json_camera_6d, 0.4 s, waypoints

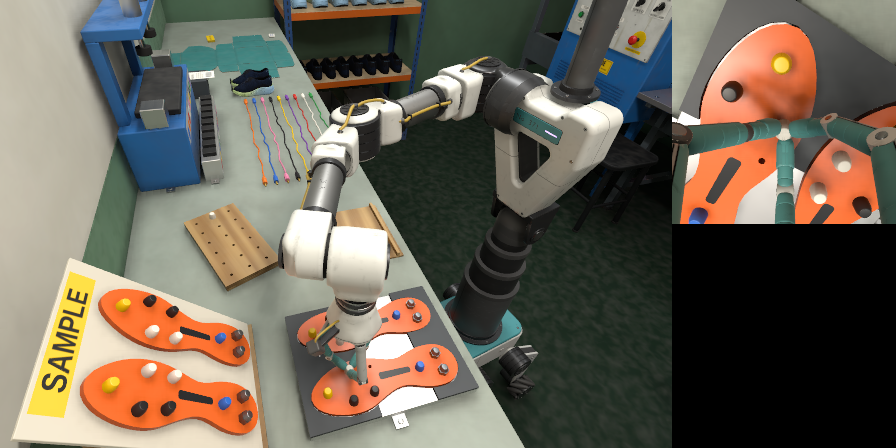R 24 259 683, -2 74 67, -27 -65 71, 6, tips 0 -9 197, 7 7 198, -8 6 198. Base. Camera 1529, 2 -74 -67
{"arm": {"position": [0.024, 0.259, 0.683], "rotation": [-0.962, 0.167, -0.215, -0.271, -0.652, 0.708], "gripper": 0.006, "thumb": [0.000, -0.009, 0.197], "index": [0.007, 0.007, 0.198], "middle": [-0.008, 0.006, 0.198]}, "base": [0.000, 0.000, 0.000]}

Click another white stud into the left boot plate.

{"arm": {"position": [0.024, 0.272, 0.696], "rotation": [-0.962, 0.171, -0.212, -0.272, -0.656, 0.704], "gripper": 0.068, "thumb": [-0.001, 0.029, 0.177], "index": [-0.042, -0.023, 0.164], "middle": [0.039, -0.022, 0.166]}, "base": [0.000, 0.000, 0.000]}
